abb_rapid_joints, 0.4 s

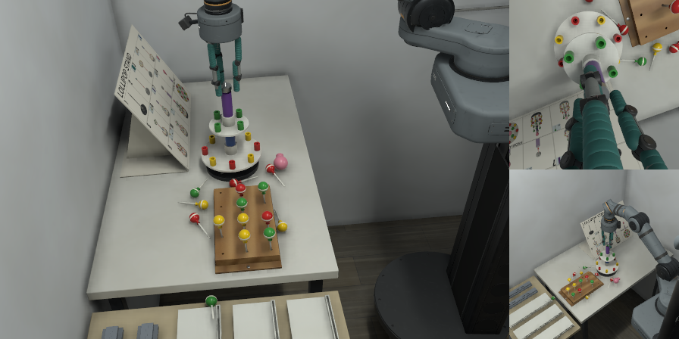R joints 34 -39 50 57 -26 86 133, 664 -48 254, 0 -1 -100, -45 89 -1, 39. Torso joints 850. Base. Camera 512 1086 906, 6 -77 -63, -100 -4 -4
MoveAbsJ [33.6,-38.6,49.9,57.5,-25.5,86.3,133.5], vmax, fine, tool0;
g_MoveTo 39.4;
Set_torso [849.6];
Set_base [0.0,0.0,0.0];

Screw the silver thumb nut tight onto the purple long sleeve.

MoveAbsJ [34.6,-39.8,49.9,57.3,-25.3,86.1,83.1], vmax, fine, tool0;
